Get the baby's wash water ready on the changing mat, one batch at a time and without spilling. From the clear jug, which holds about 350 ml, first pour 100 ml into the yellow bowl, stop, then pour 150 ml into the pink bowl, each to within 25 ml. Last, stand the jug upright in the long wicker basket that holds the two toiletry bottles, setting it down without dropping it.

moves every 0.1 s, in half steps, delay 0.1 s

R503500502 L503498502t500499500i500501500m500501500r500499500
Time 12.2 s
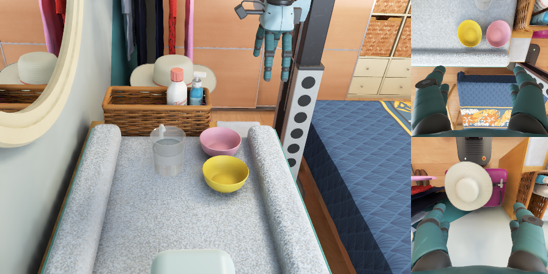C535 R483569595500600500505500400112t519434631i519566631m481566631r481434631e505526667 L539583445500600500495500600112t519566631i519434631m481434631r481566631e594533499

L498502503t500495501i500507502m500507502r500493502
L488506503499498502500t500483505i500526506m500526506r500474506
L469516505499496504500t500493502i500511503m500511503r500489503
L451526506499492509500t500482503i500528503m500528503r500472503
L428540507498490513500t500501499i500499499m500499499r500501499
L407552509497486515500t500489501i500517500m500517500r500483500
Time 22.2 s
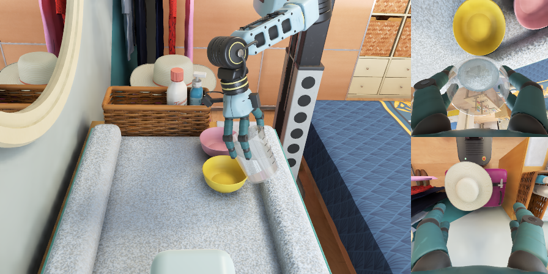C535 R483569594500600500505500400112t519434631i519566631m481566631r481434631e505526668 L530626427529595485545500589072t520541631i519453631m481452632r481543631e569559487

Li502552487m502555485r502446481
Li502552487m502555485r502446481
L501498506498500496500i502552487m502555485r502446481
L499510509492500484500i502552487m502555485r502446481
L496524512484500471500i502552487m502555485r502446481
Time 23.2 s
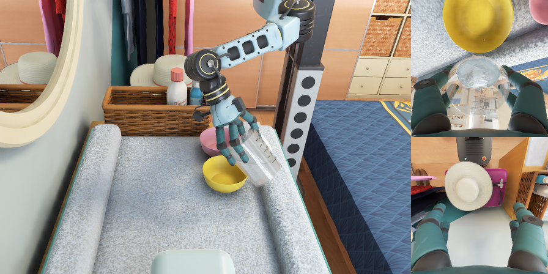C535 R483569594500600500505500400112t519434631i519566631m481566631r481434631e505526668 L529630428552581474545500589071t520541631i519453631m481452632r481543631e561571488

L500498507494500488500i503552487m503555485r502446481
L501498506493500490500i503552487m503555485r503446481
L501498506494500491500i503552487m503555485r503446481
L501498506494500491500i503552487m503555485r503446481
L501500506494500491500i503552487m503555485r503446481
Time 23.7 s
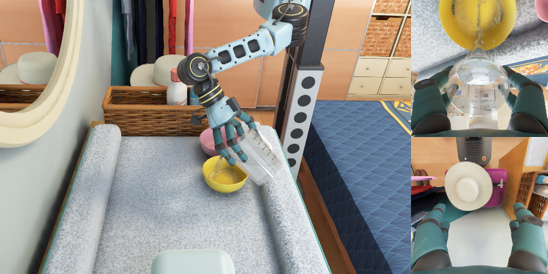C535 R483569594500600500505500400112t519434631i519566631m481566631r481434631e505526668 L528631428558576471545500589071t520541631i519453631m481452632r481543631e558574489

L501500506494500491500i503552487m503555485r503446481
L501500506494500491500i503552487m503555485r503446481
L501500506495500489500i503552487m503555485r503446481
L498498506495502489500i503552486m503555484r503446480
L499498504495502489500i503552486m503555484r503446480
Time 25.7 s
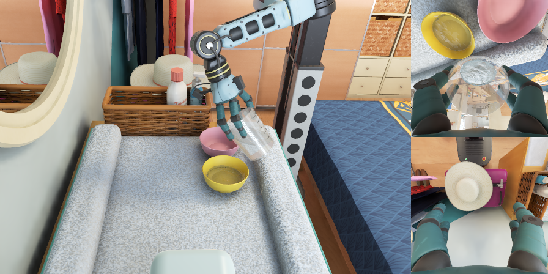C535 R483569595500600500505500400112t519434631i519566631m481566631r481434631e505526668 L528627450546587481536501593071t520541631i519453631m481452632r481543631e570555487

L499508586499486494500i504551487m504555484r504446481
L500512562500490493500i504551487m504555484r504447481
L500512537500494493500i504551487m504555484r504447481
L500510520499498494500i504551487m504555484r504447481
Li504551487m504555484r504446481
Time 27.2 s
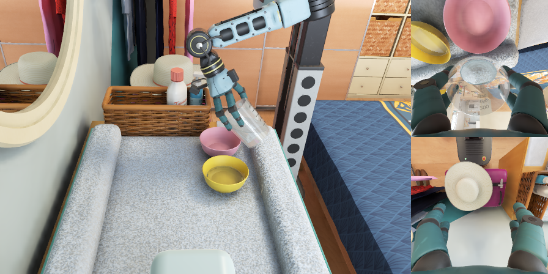C535 R483569595500600500505500400112t519434631i519566631m481566631r481434631e505526667 L527630465552584484529500596071t520541631i519453631m481452632r481543631e570556487

L500498500495500484500i505551487m505554484r505446481
L498500499491498471500i505551487m505554484r505447481
L497504500491498469500i505551487m505554484r505447481e457576501
L495504504491498471500i505551487m505554484r505447481
L493506510493500475500i505551487m505554485r505446481e458538507
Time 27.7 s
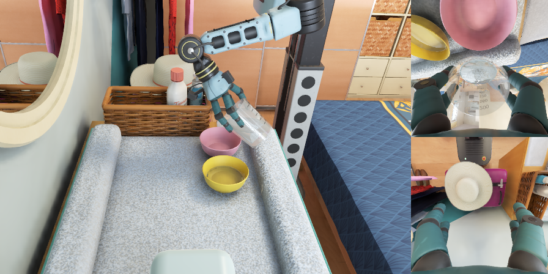C535 R483569594500600500505500400112t519434631i519566631m481566631r481434631e505526667 L527630464562576482528499596071t520541631i519453631m481452632r481543631e566565487

L494502508494502478500t498466492i505551487m505554484r505446481e456514506
L496498505493502483500i505551487m505554484r505447481e458494504
L497494500492502487500i505551487m505554484r505447481
L497496500494500491500i505551487m505554484r505447481
L499498502497500490500i505551487m505554484r505447481e475496504
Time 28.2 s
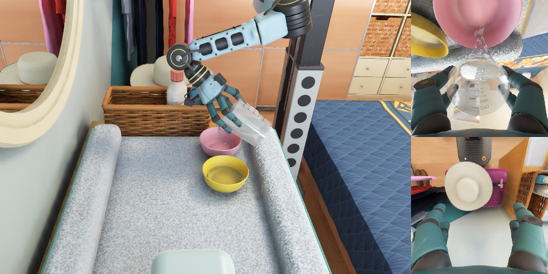C535 R483569595500600500505500400112t519434631i519566631m481566631r481434631e505526668 L526631465571567479529500596071t520541631i519453631m481452632r481543631e559568488

L500500503497500490500i506551487m505554484r505447481
L499500504497500490500i506551487m505554484r505447481
L499500504496500492500i506551487m505554484r505447481e479496505
L499500504496500492500i506551487m505554484r505447481
L499500504497500493500i506551487m506554484r505447481
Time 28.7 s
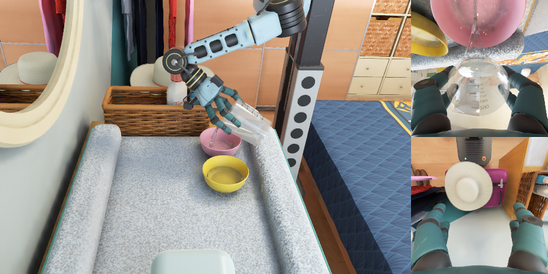C535 R483569594500600500505500400112t519434631i519566631m481566631r481434631e505526667 L526632465575562478529500596071t520541631i519453631m481452632r481543631e554568489

L500500503496500492500i506551487m506554484r505447481e474496506
L500500503497500490500i506551487m506554484r505447481
L498502503i506551487m506554484r505447481
L498502503497500493500i506551487m506554484r505447481
L498502503496500492500i506551487m506554484r505447481
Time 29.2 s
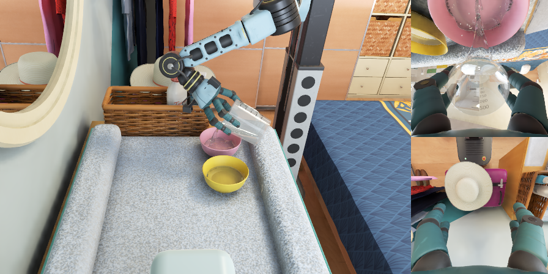C535 R483569595500600500505500400112t519434631i519566631m481566631r481434631e505526667 L525632465579557477529500596071t520541631i519453631m481452632r481543631e550567490

L500502503497500490500i506551487m506554484r505447481
L500502503497500490500i506551487m506554484r506447481e473498510
L499502504497500490500i506551487m506554484r506447481
L499502504496500492500i506551487m506554484r506447481
L499502504496500492500i506551487m506554484r506447481
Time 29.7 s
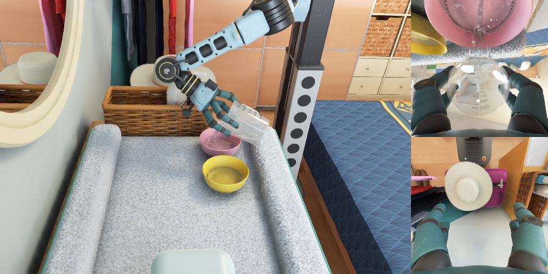C535 R483569595500600500505500400112t519434631i519566631m481566631r481434631e505526667 L525633465582551476528500596071t520541631i519453631m481452632r481543631e545567492

L500504503497500493500i506551487m506554484r506447481
L499504504497502493500i506551487m506554484r506447481
L499502504499502492500i506551487m506554484r506447481
L499500504497500490500i506551487m506554484r506447481e473504513
L499496504i506551487m506554484r506447481
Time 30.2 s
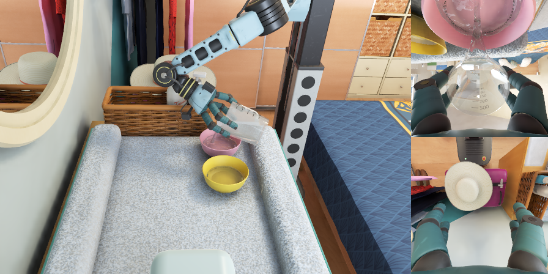C535 R483569595500600500505500400112t519434631i519566631m481566631r481434631e505526667 L524634465585547474529500596071t520541631i519453631m481452632r481543631e543568493

L503490502501500506500i506551487m506554484r506447481
L510482500507500525500i507551487m506554484r506447481
L516476499512500538500i507551487m506554484r506447481
L520472497514500545500i507551487m506554485r506447481
L516476499512500538500i507551487m506554485r506447481
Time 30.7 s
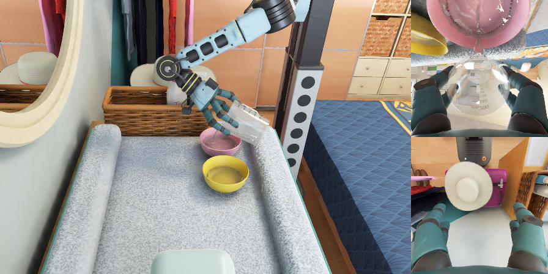C535 R483569594500600500505500400112t519434631i519566631m481566631r481434631e505526667 L525632465577560477529500596071t520541631i519453631m481452632r481543631e551565490

L510480500509500529500i507551487m507554484r506447481
L504482501508500523500i507551487m507554484r506447481
L503478500508500523500i507551487m507554484r506447481
L491472496510506530500i507551487m507554484r506447481
L475464494513512537500i507551487m507554484r506447481
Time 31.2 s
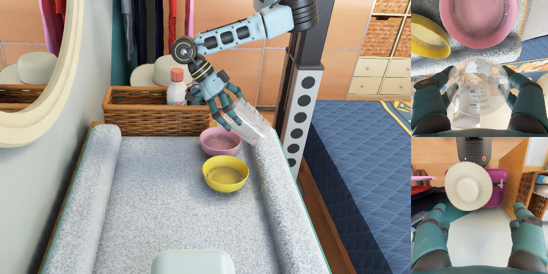C535 R483569595500600500505500400112t519434631i519566631m481566631r481434631e505526667 L526629464564574480529500596071t520541631i519453631m481452632r481543631e562564488

L449460492515520541500i507551487m507554484r506447481
L421458490518528540500i507551487m507554484r506447481
L395460488517536537500i507551487m507554484r506447481
L375460488519542536500i507551487m507554484r507447481
L361460493520546534500i507551487m507554484r507447481
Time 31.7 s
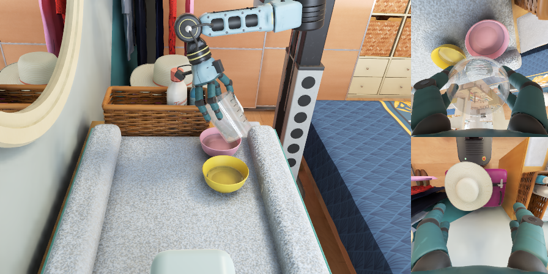C535 R483569595500600500505500400112t519434631i519566631m481566631r481434631e505526667 L509622461536591481548499588071t520541631i519453631m481452632r481543631e564562487

L357460500523548534500i507551487m507554484r507447481e422474515
L357458510524550532500i507551487m507554484r507447481e414472519
L358458518525550530500i507551486m507554484r507447481e410472526
L361460532526548529500i507551486m507554484r507447481e407476534
L366462546526548526500i507551486m507554484r507447481
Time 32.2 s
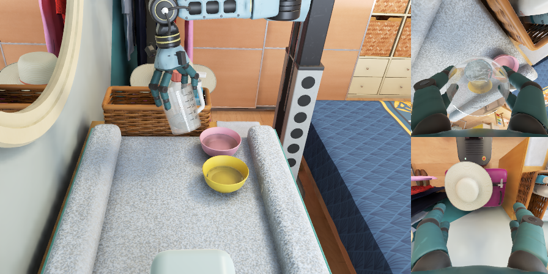C535 R483569595500600500505500400112t519434631i519566631m481566631r481434631e505526668 L483615462513599489572498569071t520541631i519453631m481452632r481544631e551559490

L376468566526548522500i507551487m507554484r507447481
L387474581526550519500i507551487m507554484r507447481
L406484600524550515500i507551487m507554484r507447481
L422492614522548514500i508551487m507554484r507447481
L444498625522548511500i508551487m507554484r507447481
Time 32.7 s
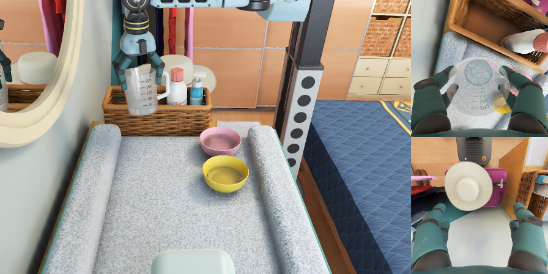C535 R483569595500600500505500400112t519434631i519566631m481566631r481434631e505526667 L459610476499600506591499541071t520541631i519454631m481452632r481544631e533556498

L462502631521546508500i508551487m507554484r507447481
L481506622521542505500i508551487m507554484r507447481e485506511
L492506610518536503500i508551487m508554484r507447481e491500509
L501506584513528502500i508551487m508554484r507447481e492504504
L503504561510520500500i508551487m508554484r507447481e495504506
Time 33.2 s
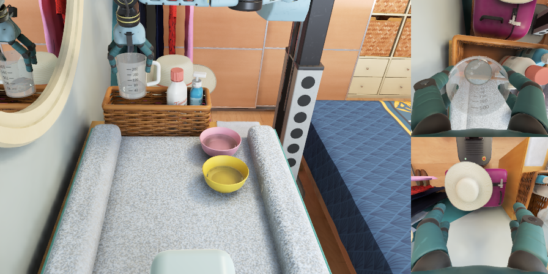C535 R483569595500600500505500400112t519434631i519566631m481566631r481434631e505526667 L451611499498598520599500513071t520541631i519454631m481452632r481544631e529557500

L505502538i508551487m508554484r507447481
Li508551487m508554484r507447481
Li508551487m508554484r507447481
Li508551487m508554484r507447481
L503496502502500501500i508551486m508554484r507447481
